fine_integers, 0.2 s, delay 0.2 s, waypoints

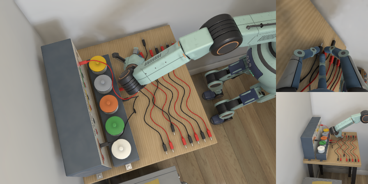R 577 -135 23, -24 -73 -64, -92 -4 39, 15, tips 0 -16 147, 13 8 147, -12 9 146. Camera 668 385 1026, -6 -33 -94, -97 22 -2
57675,-13526,2308,17907,-14379,3786,1482,0,-1578,14660,1338,785,14650,-1212,873,14629

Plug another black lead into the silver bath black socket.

58258,-13424,1928,19629,-12440,4949,1541,0,-1596,14666,1340,797,14643,-1363,754,14637
